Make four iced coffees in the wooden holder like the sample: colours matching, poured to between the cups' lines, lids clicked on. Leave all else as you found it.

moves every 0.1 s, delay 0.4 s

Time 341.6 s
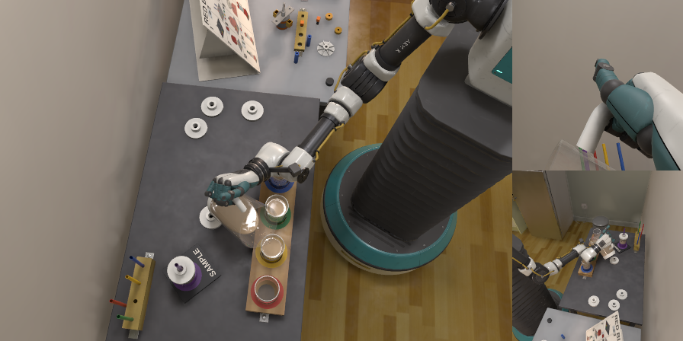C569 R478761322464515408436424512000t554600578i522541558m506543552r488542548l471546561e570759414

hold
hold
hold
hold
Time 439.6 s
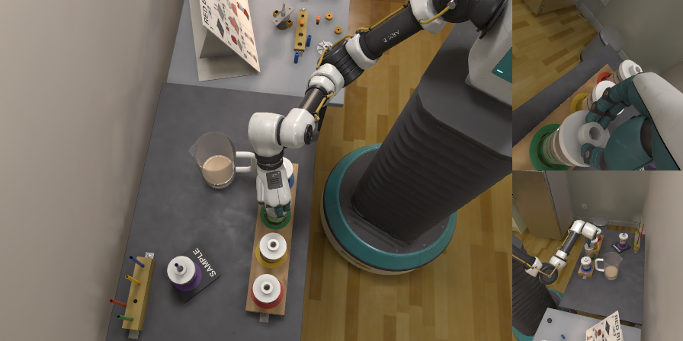C569 R512776338500600500518500402021t514527624i523563625m506564625r490543556l478542551e553750420

R500515501498500500500
R500515500
R501512500
R501508500
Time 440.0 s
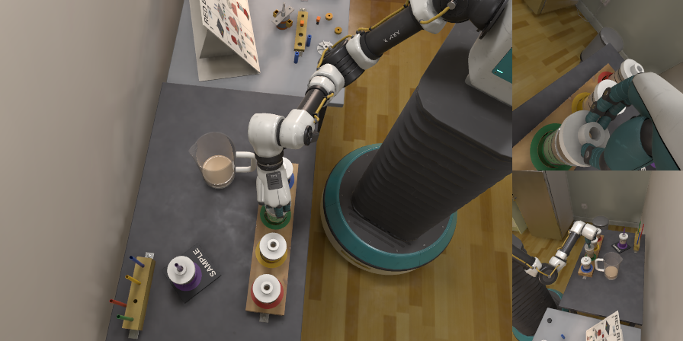C569 R512778338500600500518500402021t514527624i523563625m506564625r490543556l478542551e554751420

R501504500
R501501499t502511498m500495498
hold
hold
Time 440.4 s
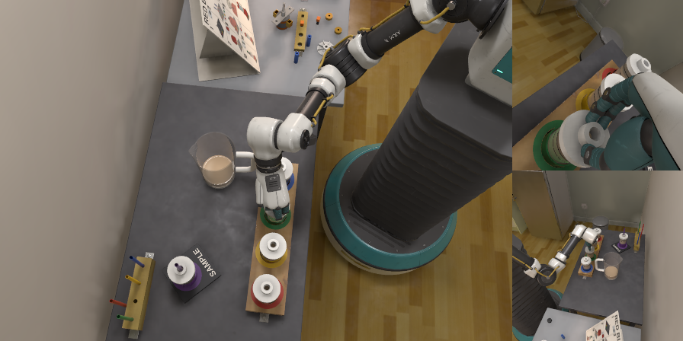C569 R512784338500600498518498402022t514527624i523563625m506564625r490543556l478542551e555752421

R501503500
R501507500
R501511500
R501515500
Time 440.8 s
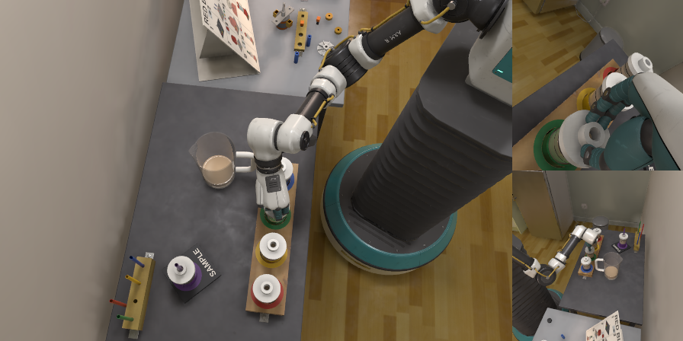C569 R512784338500600498518498402022t514526624i523562625m506564625r490543556l478542551e556752421

R501517500
R501518501
hold
hold
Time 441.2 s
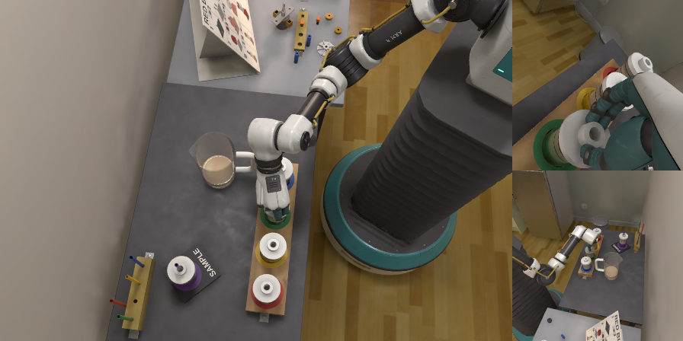C569 R512785338499600498518498402022t514526624i523562625m506563625r490543556l478542551e556752421

R501513501
R501507501
R501501501
R501495501
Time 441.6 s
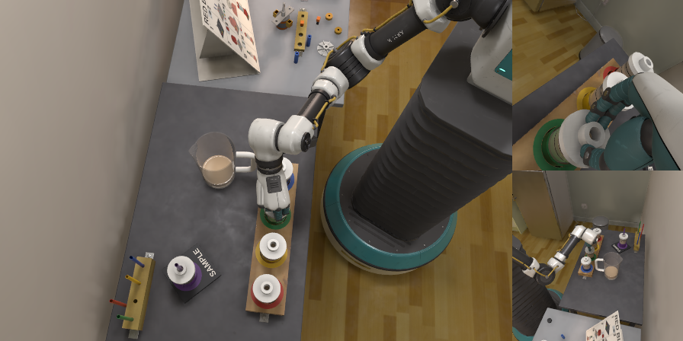C569 R512785338498600498518498402022t514526624i524562625m506563625r490543556l478542551e556752420

R501491500
R502489500
R502490499
hold
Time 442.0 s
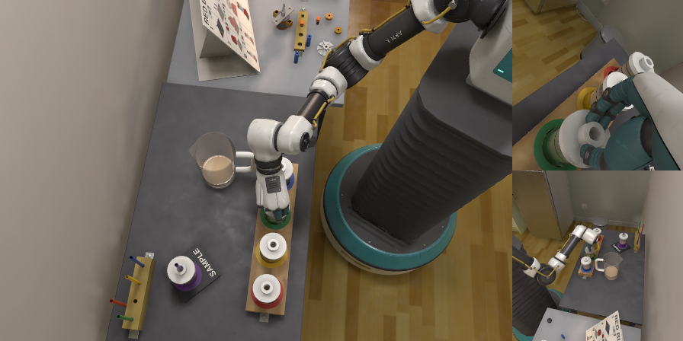C569 R512785338500600499518499402022t514526624i524562625m506563625r490543556l478542551e556752420

hold
hold
R501498500
hold
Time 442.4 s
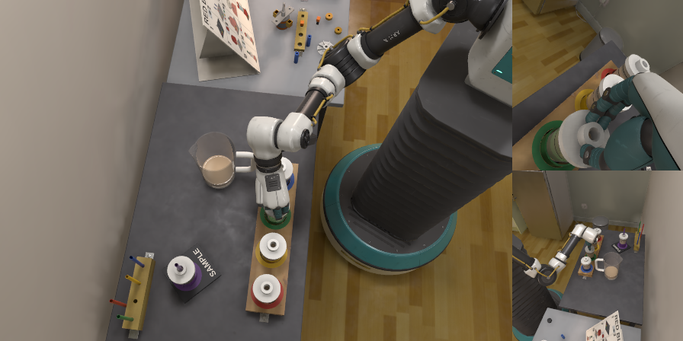C569 R512782338500600498518498402022t514526625i524562625m506564625r490543556l478542551e555752421

R502499500
R502503500
R501505500
R501505500
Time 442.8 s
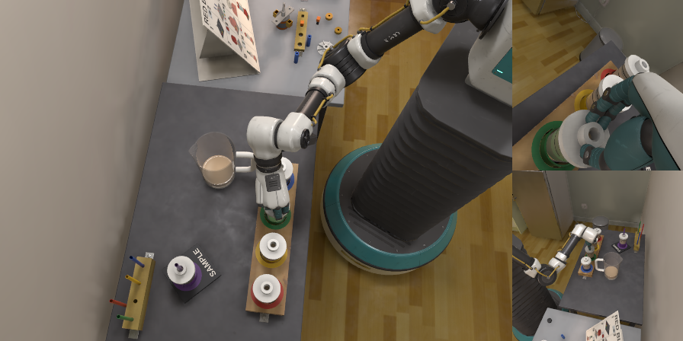C569 R512782338500600498518498402022t514526625i524562625m506564625r490543556l478542551e555751421

R501503500t501506498i500497499m500498499
Rt499500500i500499500m500499500
Rt500498500i500502500m500502500
Rt500496500i500504500m500504500
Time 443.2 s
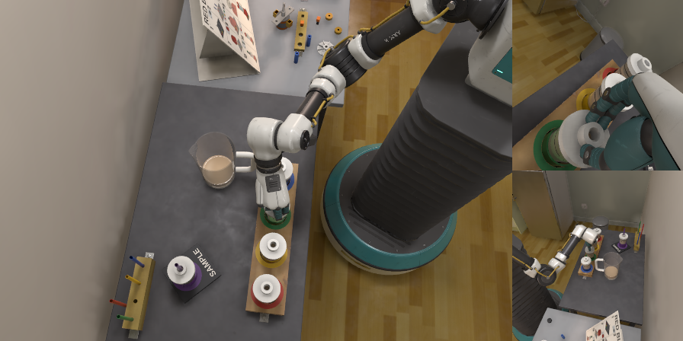C569 R512784338500600498518498402022t514526625i524562625m506564625r490543556l478542551e555752421

Rt500494500i500510500m500508500r500499502l500499501
Rt501496500i500510500m500509500r500497503l500499504
Rt501498500i500507500r500499505l500499503
Ri500501500m500502500r500499503l501499505
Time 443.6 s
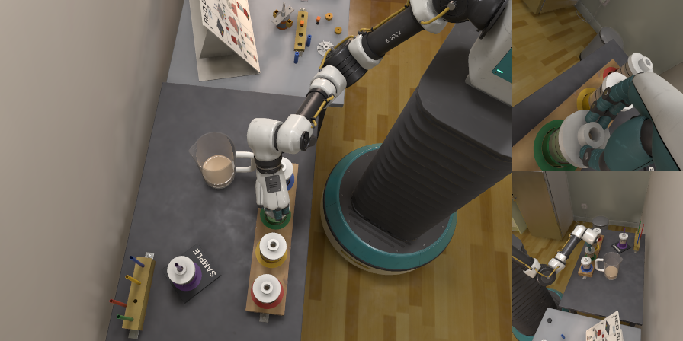C569 R512785338500600498518498402024t514525625i524563625m506564625r490543556l478542551e556752421

Rr500501505
Rr500499505l500500503
Rt501500500m500499500r500499505l500500502
Rl500500502
